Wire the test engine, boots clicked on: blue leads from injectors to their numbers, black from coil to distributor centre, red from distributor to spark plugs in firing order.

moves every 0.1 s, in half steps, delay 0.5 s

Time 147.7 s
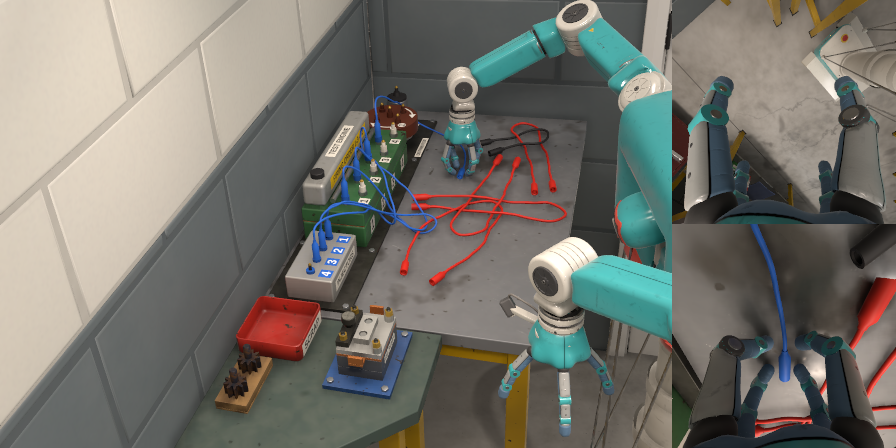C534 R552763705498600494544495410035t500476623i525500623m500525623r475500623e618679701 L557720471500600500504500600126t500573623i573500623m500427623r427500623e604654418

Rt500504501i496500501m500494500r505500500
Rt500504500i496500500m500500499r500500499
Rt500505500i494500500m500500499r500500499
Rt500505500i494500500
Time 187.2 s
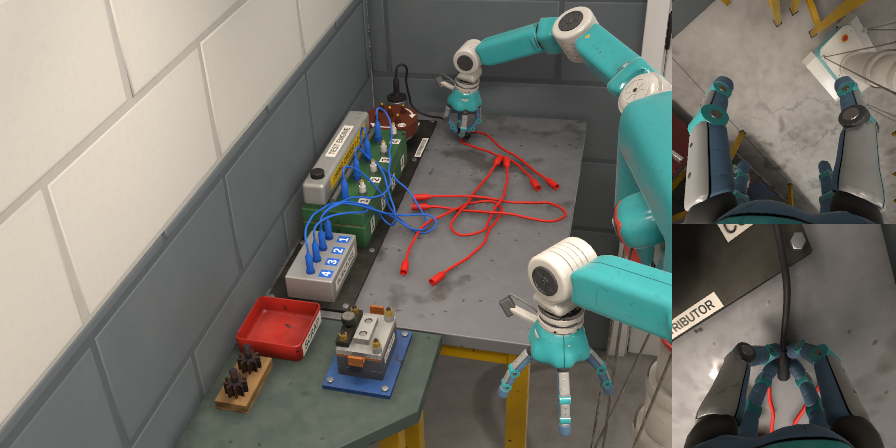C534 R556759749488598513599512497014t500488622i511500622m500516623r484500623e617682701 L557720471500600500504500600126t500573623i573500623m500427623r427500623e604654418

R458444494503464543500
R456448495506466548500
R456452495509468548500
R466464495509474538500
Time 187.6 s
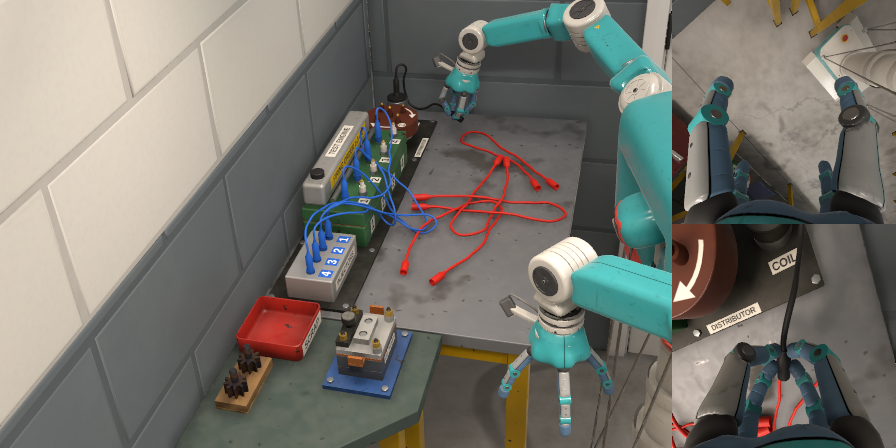C534 R551745748470595508595529511014t500488622i511500622m500516623r484500623e622677701 L557720471500600500504500600126t500573623i573500623m500427623r427500623e604654418

R475474497507482530500
R476478495507486525500
R476478495507486522500
R468476494509484528500
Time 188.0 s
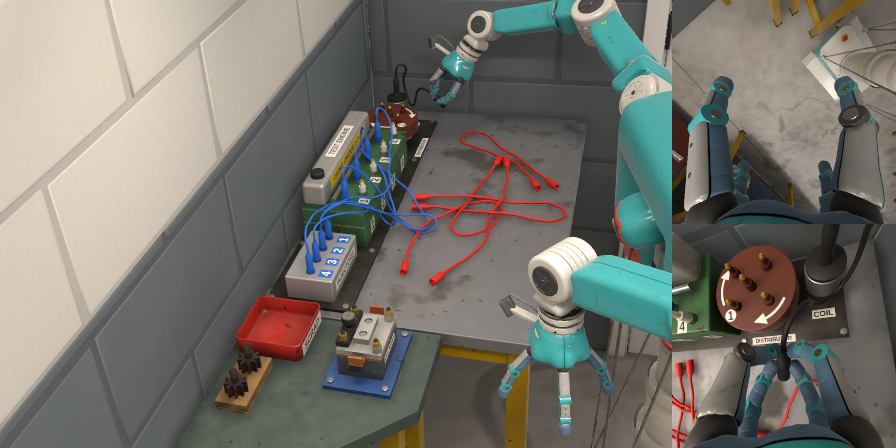C534 R541733747440580499574557535014t500488622i511500622m500516623r484500623e627674702 L557720471500600500504500600126t500573623i573500623m500427623r427500623e604654418

R461472495513482538500
R455468497517482542500
R442464494518484547500e480582500 Le500500500
R433474491518486547500e460598493
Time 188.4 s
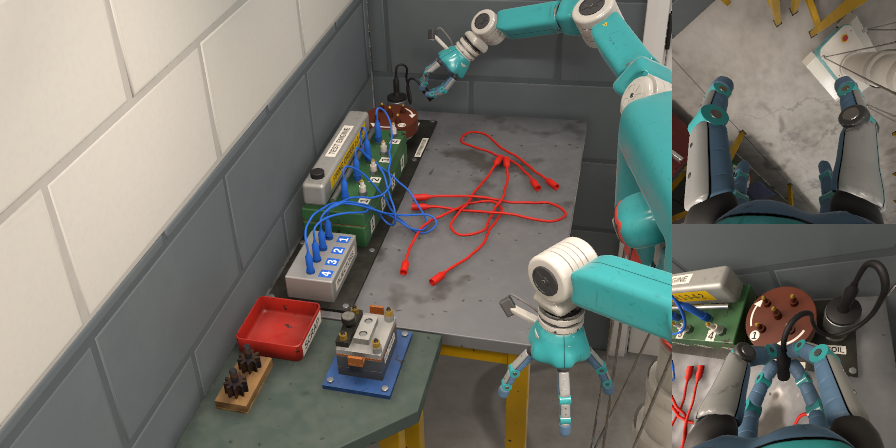C534 R534727746424565494555569548014t500488622i511500622m500516623r484500623e627675702 L557720471500600500504500600126t500573623i573500623m500427623r427500623e604654418

R438498494517490539500e445594484
R450516493514492532500e439580476
R472526493509496521500e457560480
R489524496506498511500e476536485
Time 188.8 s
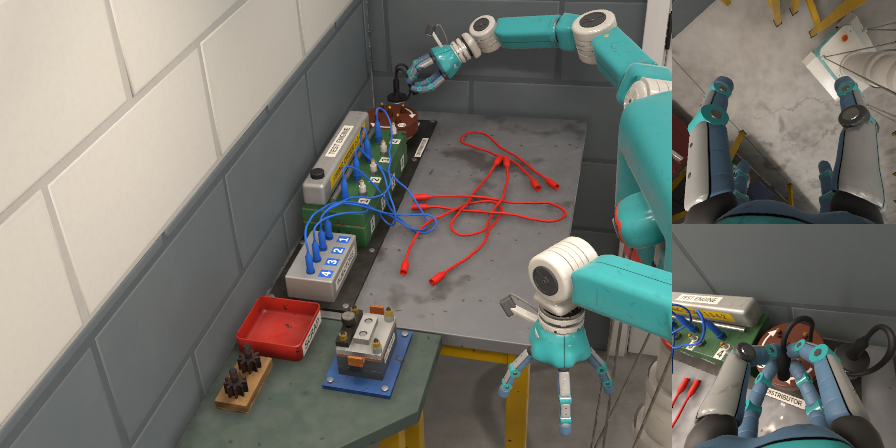C534 R525720744410543489528574561014t500488622i511500622m500516623r484500623e627685703 L557720471500600500504500600126t500573623i573500623m500427623r427500623e604654418

Re490516493
hold
hold
hold
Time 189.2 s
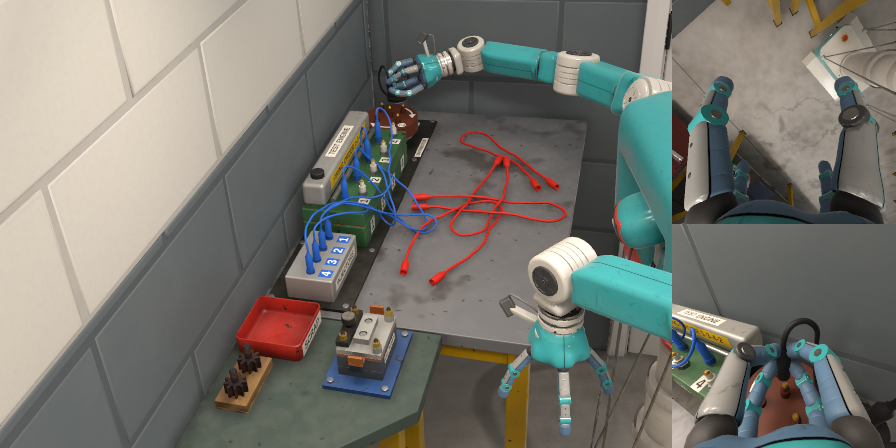C534 R512721743403519485503571571014t500488622i511500622m500516623r484500623e617705700 L557720471500600500504500600126t500573623i573500623m500427623r427500623e604654418

R504508502498500501500
R505516504
R504520502
R503518500
R502514499e492516493
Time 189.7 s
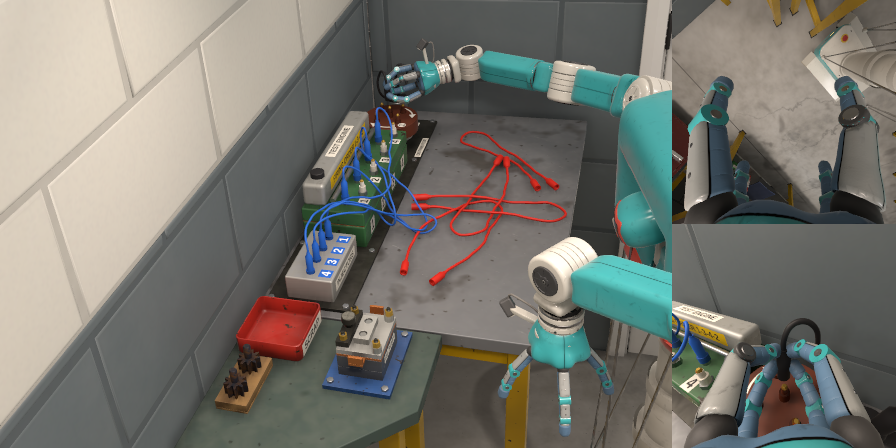C534 R512724743402517485501570572014t500488622i511500622m500516623r484500623e614709698 L557720471500600500504500600126t500573623i573500623m500427623r427500623e604654418

R500512500e491516492
R500516500e491512492
R503520500e492510493
R503518500e494508495
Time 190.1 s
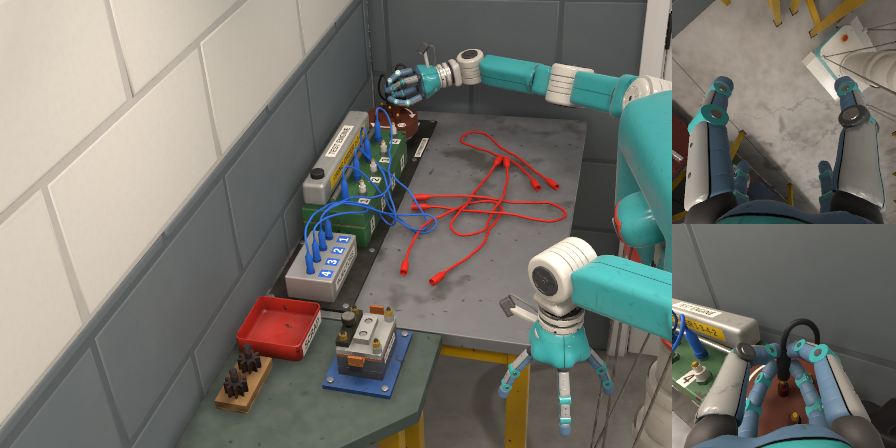C534 R512727743402516485501570571014t500488622i511500622m500516623r484500623e613711697 L557720471500600500504500600126t500573623i573500623m500427623r427500623e604654418

hold
hold
hold
R500526500
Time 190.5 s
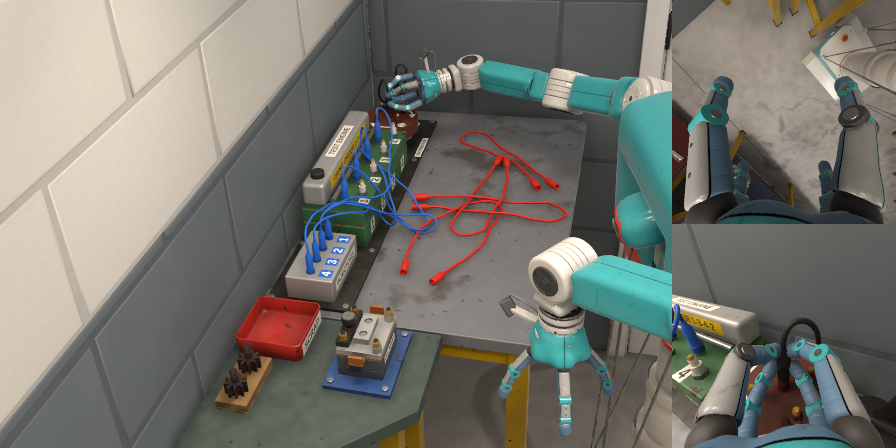C534 R512730743402515485500570571014t500488622i511500622m500516623r484500623e611714696 L557720471500600501504499600126t500573623i573500623m500427623r427500623e604654418

R500540500
R500552500
R500562500
R500558500
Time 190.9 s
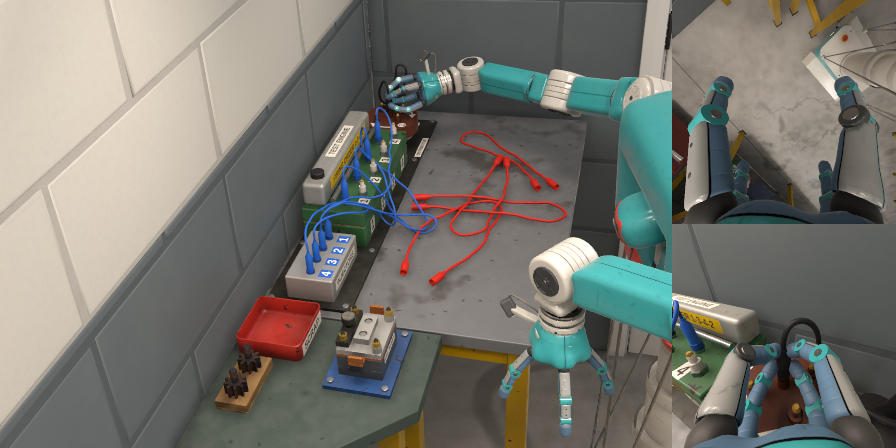C534 R513731743402515485500570571014t500488622i511500622m500515623r484500623e610714695 L557720471500600501504499600126t500573623i573500623m500427623r427500623e604654418

R498552501
R498528501499500488500
R498502501
R497494500
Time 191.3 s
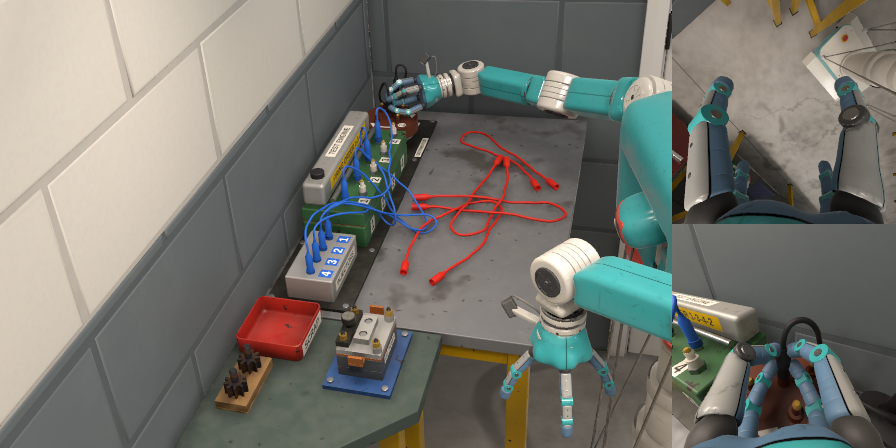C534 R513733743402513485498570571014t500487623i512500623m500515622r484500623e607714694 L558720470500600501504499600126t500573623i573500623m500427623r427500623e604654418

R497490500
hold
hold
R500490500
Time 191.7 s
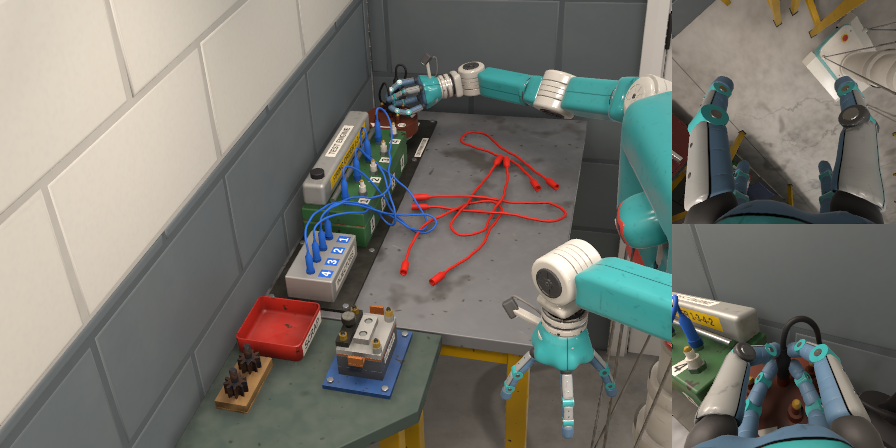C534 R513733743402513485499570571014t500487623i512500623m500515622r484500623e606714694 L558720470500600501504499600126t500573623i573500623m500427623r427500623e604654418

R500488500
hold
hold
Rt500517489i474500481m500472482r528500482
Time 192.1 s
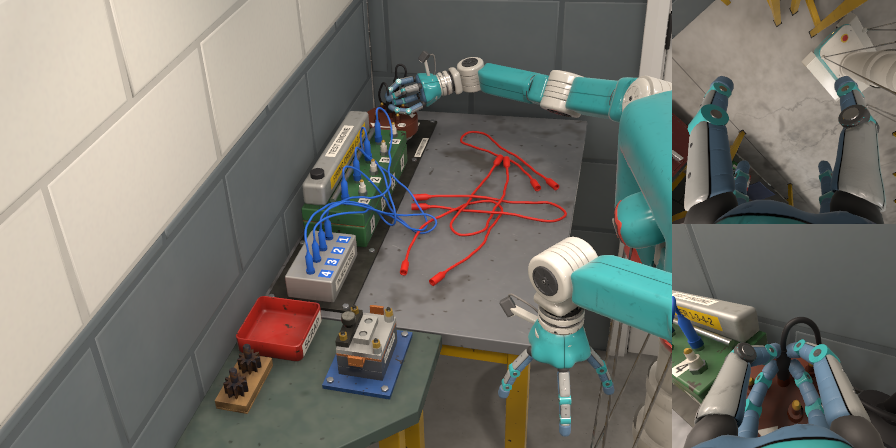C534 R513732743403517485501570571013t500488622i511500623m500515623r483500623e610714695 L557720471500600500504500600126t500573623i573500623m500427623r427500623e604654418

R500490500t500505495i489500492m500486492r515500492
Rt500491500i508500499m500504499r497500499
R503488500t500486501i515500501m500511500r491500500
R510484500t500485501i517500501m500512500r490500500
R518490501t500491501i512500501r492500500
R525492503t500498500i505500500m500504500r497500500
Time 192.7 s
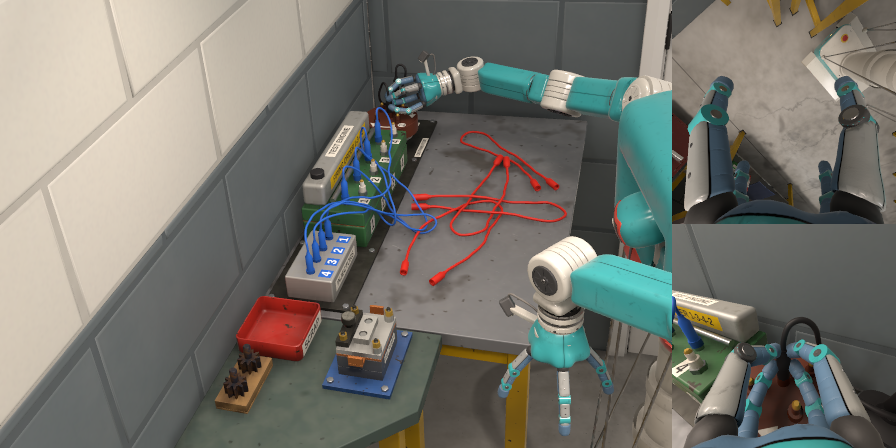C534 R513732743403517485501570571014t500488622i511500623m500515623r483500623e610714695 L557720471500600500504500600126t500573623i573500623m500427623r427500623e604654418

R531486504i500500501
R541470504m500499500
R550458507i499500500
R554452509
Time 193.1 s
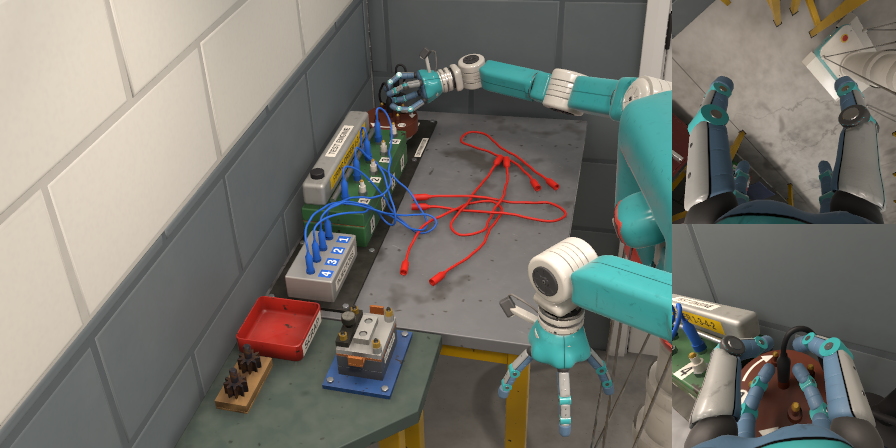C534 R514730743402516485501570571037t500474623i524500623m500525623r475500623e612714696 L557720471500600500504499600126t500573623i573500623m500427623r427500623e604654418

R549454505e550490510
R530470503e528498504
R510490500500500500500
R500498500
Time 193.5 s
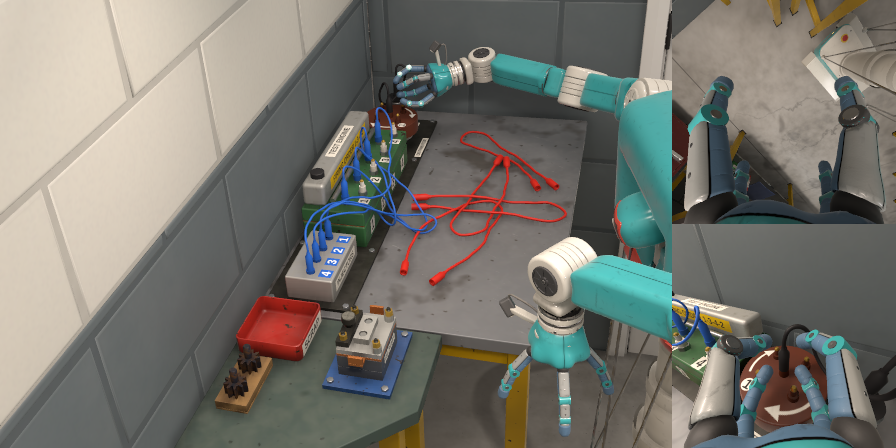C534 R521725744402516485501570571040t500474623i526500624m500527623r473500623e620714698 L557720471500600500504500600126t500573623i573500623m500427623r427500623e604654418

hold
hold
R499496498502500499500
R498496494507498500500
